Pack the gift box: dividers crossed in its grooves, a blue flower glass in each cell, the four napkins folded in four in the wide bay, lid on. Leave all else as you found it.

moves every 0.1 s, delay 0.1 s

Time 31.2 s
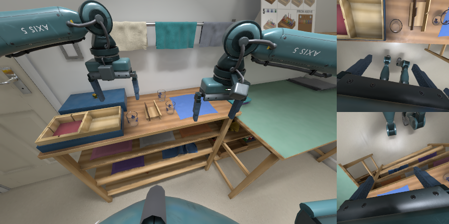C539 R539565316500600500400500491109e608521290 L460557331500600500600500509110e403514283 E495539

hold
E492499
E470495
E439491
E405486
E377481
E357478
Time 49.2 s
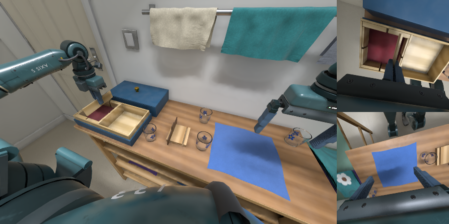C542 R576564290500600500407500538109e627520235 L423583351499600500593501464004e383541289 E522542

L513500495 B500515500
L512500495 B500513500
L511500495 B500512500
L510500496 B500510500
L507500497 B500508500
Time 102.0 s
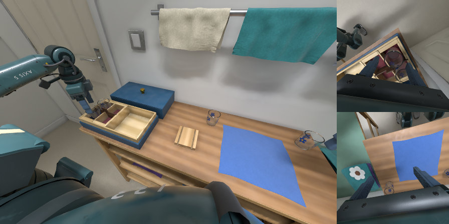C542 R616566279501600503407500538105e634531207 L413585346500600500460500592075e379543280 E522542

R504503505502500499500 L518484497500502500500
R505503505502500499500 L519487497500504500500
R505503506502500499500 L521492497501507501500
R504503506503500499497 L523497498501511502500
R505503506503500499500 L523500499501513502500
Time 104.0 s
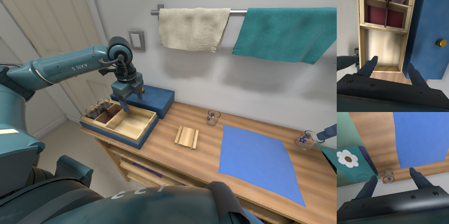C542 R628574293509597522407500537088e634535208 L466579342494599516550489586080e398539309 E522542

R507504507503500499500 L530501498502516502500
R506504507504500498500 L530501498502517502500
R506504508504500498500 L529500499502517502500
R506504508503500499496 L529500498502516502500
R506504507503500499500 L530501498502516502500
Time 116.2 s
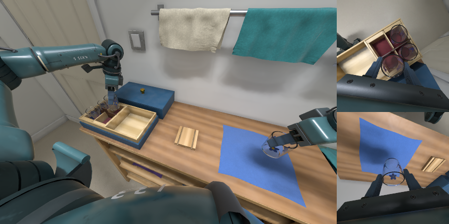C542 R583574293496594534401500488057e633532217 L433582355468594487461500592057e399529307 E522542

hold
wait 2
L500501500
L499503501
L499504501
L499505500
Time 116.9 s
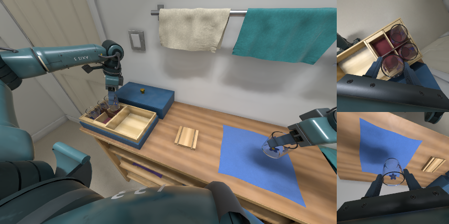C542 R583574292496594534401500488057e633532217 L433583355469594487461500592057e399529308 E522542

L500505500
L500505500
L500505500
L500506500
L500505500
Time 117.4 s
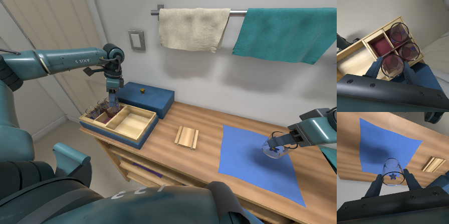C542 R583574292496594534401500488057e633532217 L433586355469594487461500592057e399530308 E522542

L500505500
L500505500
L500505500
L500505500
L500505500
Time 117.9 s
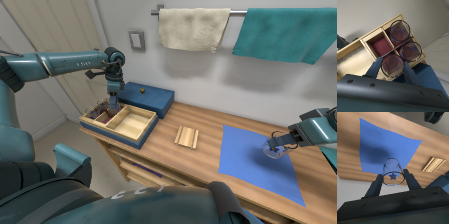C542 R583574292496594534401500488057e633532217 L433588355469594487461500592057e399530308 E522542

L500505500
L500505499
L500505499
L500505500
L500506500
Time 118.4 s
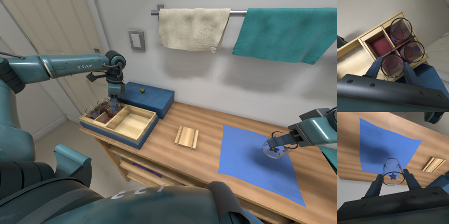C542 R583574292496594534401500488057e633532217 L433591355469594487461500592057e399531308 E522542

L500506500
L500505500
L500504500
L500505500
L500506500
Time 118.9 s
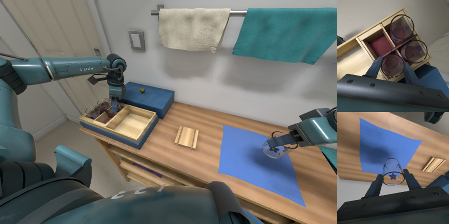C542 R583574292496594534401500488057e633532217 L433594355469594487461500592057e399532308 E522542

L500500500
hold
hold
hold
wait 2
L500500500500500500510
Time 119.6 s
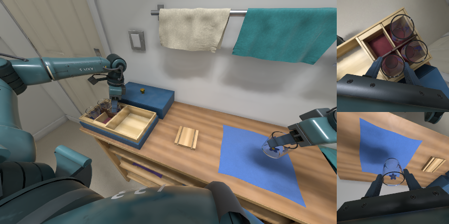C542 R583574292496594534401500488057e633532217 L433594355469594487461500592057e399532308 E522542

hold
hold
hold
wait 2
L500491500
L500481500
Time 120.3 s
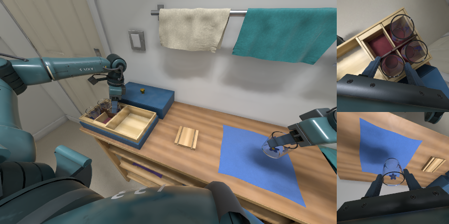C542 R583574292496594534401500488057e633532217 L433594355469594487461500592067e399532308 E522542

L501476499
L501476498
L503476497500504499500
L505476496501509498500
L506480495500512497500
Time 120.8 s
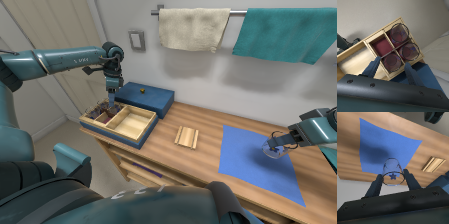C542 R583574292496594534401500488057e633532217 L434582355469594488463500593067e398530307 E522542

L505486495499513497500
L505492496499513497500
L505496496499514497500
L506497495498514497500
L506497495498515497500
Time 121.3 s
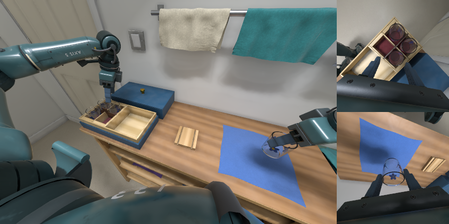C542 R583574292496594534401500488057e633532217 L437576352472596494486502599067e396529305 E522542

L505497495498515497500
L505497495498515497500
L506496495498516497500e497497496
L507496495499516497500
L506496494499515497500
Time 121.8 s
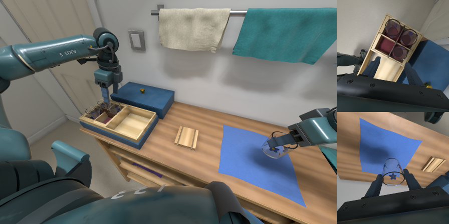C542 R583574292496594534401500488057e633532217 L440574349476597498515505599067e394529303 E522542

L506497494498516496500
L506497495498516496500
L506497495498516497500
L506497494498516497500
L506497494498516497500
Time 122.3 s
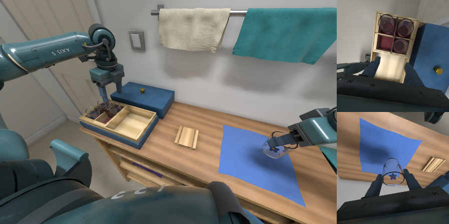C542 R583574292496594534401500488057e633532217 L443572347482598502544506590067e393530301 E522542

L506496494498516497500
L506496494498515497500
L506497495499515497500
L506497495499515497500
L506497495498514497500
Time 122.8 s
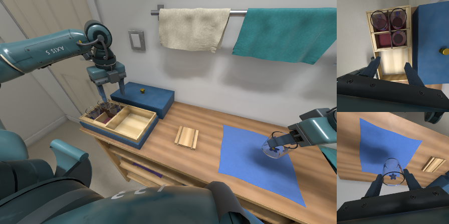C542 R583574292496594534401500488057e633532217 L446570343488599503568506573067e391530300 E522542

L506497494498514497500
L505497495499514497500
L505497495499513497500
L505497495498512497500
L505497495498512498500
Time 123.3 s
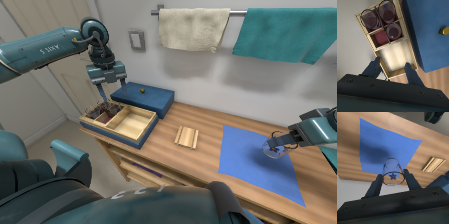C542 R583574292496594534401500488057e633532217 L449568341495600503585503553067e390531299 E522542

L504497496499511498500
L504498496499511498500e499497498
L504498496499510498500
L504498496499509498500
L502499498
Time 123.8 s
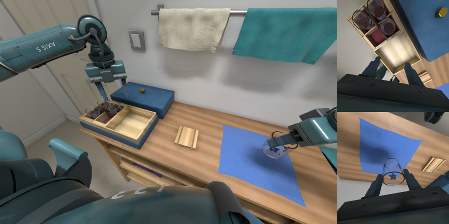C542 R583574292496594534401500488057e633532217 L452567338499600501594501534067e390530299 E522542

hold
L500500500500500500500
hold
hold
B500502500
B500506500
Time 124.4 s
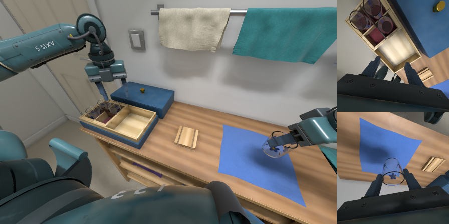C542 R583574292496594534401500488057e633532217 L452567338500600500596500529067e390530299 E522542

B500510500
B500514500
B500518500
B499522501
B499525501
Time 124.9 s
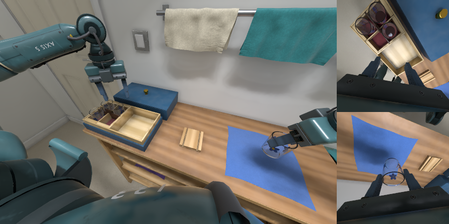C542 R583574292496594534401500488057e634532216 L452567338500600500596500529067e391530298 E522542

L499500500 B499528501
B500531500
B500533500
B499535501
B499536501
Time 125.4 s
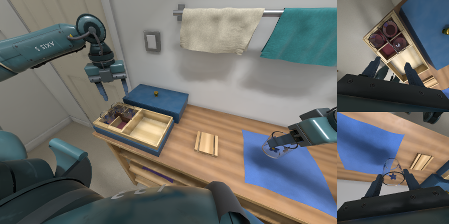C542 R583574292496594534401500488057e635532216 L452567338500600500596500529067e392530298 E522542

B499538501
B499539500
B499539500
B500538501
B500538501
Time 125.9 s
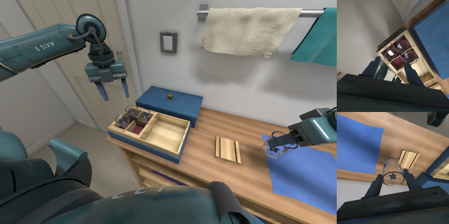C542 R583574292496594534401500488057e635532216 L452567338500600500596500529067e392530298 E522542

B499536501
B499535500
B499533501
B500531501
B500528501
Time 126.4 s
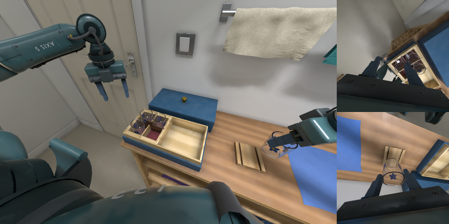C542 R583574292496594534401500488057e635532216 L452567338500600500596500529067e392530298 E522542

B500524500
B499521500
B499517500
B500514500
B500510500
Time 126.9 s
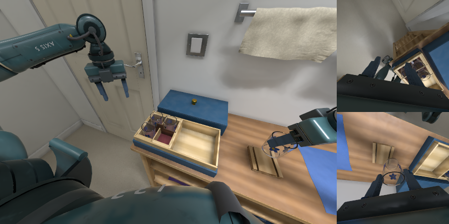C542 R583574292496594534401500488057e634532216 L452567338500600500596500529067e391530298 E522542

B500506500
hold
hold
hold
hold
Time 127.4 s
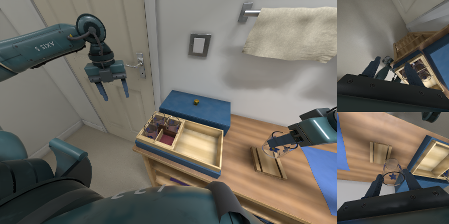C542 R583574292496594534401500488057e633532217 L452567338500600500596500529067e390530299 E522542

hold
R491500502500499500500
R481500504500498500500
R475499505500497500500
R474499505500496500500
R472499506500496500500
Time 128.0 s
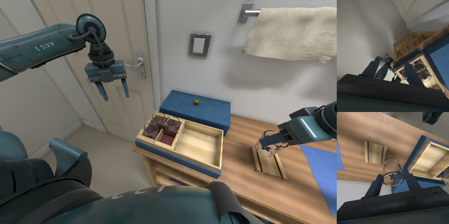C542 R577574294495594534401500486057e632530222 L452567338500600500596500529067e390530299 E522542

R469499507500496500500
R467499507500496500500
R466499507501496501500e486488529
R466499507501495501500e484489529
R465499507500495500500
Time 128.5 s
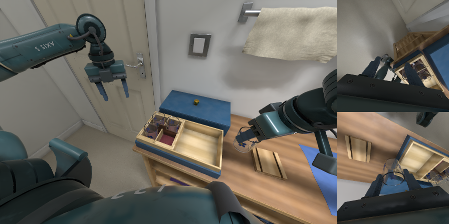C542 R560574297493594533402500479057e627526238 L452567338500600500596500529067e390530299 E522542

R463500507500495500500
R462499508500495500500
R462499508500495500500
R462499507500495500500
R462500507500495501500
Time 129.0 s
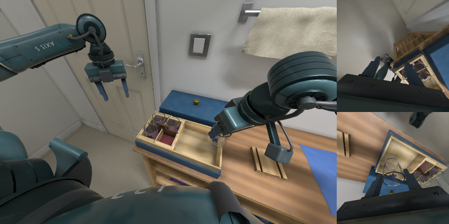C542 R540573301490594532405500470057e615522256 L452567338500600500596500529067e390530299 E522542

R462499508500495501500e472493525
R463499509500496500500
R465500509501497500500
R466501511
R468502512500499501500
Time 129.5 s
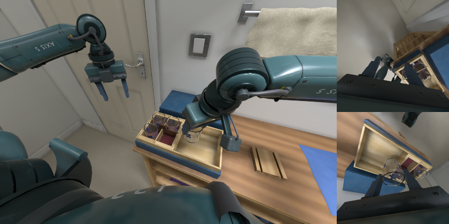C542 R520573306488594531407500462057e600519269 L452567338500600500596500529067e390530299 E522542

R470502512
R472503512
R475506510
R479510508
R486514506
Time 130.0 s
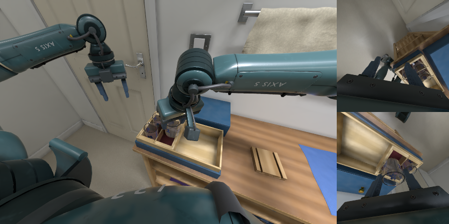C542 R504575312487594531408500461057e585520278 L452567338500600500596500529067e390530299 E522542

R492515504
R496510502
hold
hold
hold
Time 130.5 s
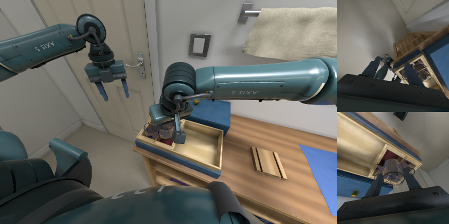C542 R500581314486594531408500461057e580523280 L452567338500600500596500529067e390530299 E522542

hold
R501501500
R501503500
R501504500
R501505500
R500505500
R500505500
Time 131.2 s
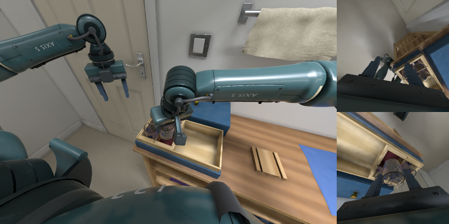C542 R500583314487594531408500461057e581524280 L452567338500600500596500529067e390530299 E522542

R500505500
R500505500
R500505500
R500505500
R500505500
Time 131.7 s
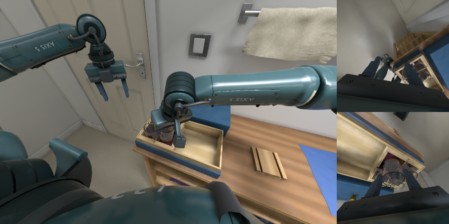C542 R500586314487594531408500461057e581525281 L452567338500600500596500529067e390530299 E522542

R500505500
R500505499
R500505500
R500505500
R500505500
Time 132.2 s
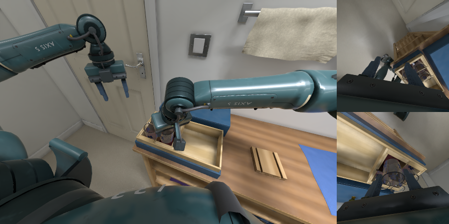C542 R500589314487594531408500461057e581526281 L452567338500600500596500529067e390530299 E522542

R500505500
R500505500
R500505500
R500505500
R500505500
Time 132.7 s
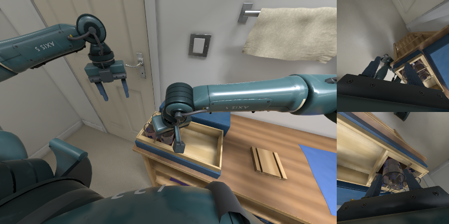C542 R500591314487594531408500461057e580528281 L452567338500600500596500529067e390530299 E522542

R500505500
R500505500
R500505500
R500505500
R500500500
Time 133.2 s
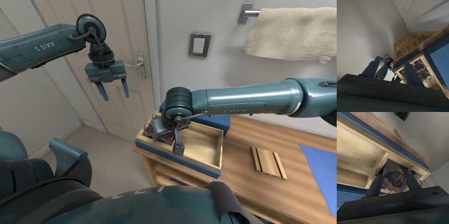C542 R500594314487594532408500461057e580529282 L452567338500600500596500529067e390530299 E522542

hold
hold
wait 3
R500500500500500500510
R500500500500500499509
hold
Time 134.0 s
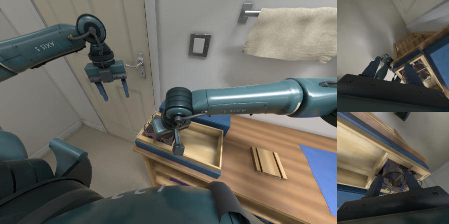C542 R500594314487594531408500461057e580529282 L452567338500600500596500529067e390530299 E522542

R500500500500500500500
hold
hold
hold
hold
R500491500
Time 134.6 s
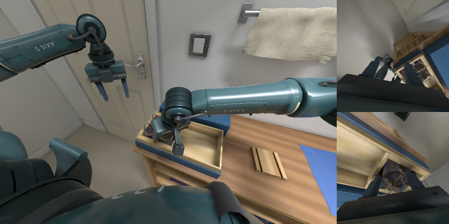C542 R500594314487594531408500461066e580529282 L452567338500600500596500529067e390530299 E522542

R501481500
R502476499
R503475498
R507474497
R511474496
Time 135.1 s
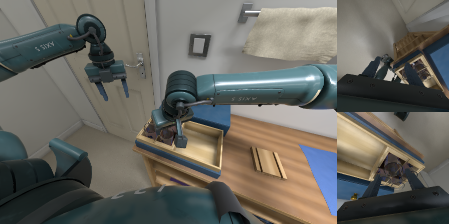C542 R501583313487594531408500461066e581525280 L452567338500600500596500529067e390530299 E522542

R518479493499503500500
R524485491498505500497
R529491489496508500500
R532495487495510500496
R535497486495510499500
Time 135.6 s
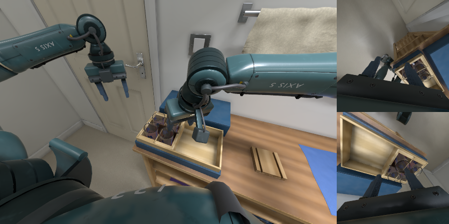C542 R513574309489595529405498470061e591520275 L452567338500600500596500529067e390530299 E522542

R536498486495510499500
R537498486495511500500
R537497486495512500497
R536497485494512499500e525498478
R536497485494511499500e524498476
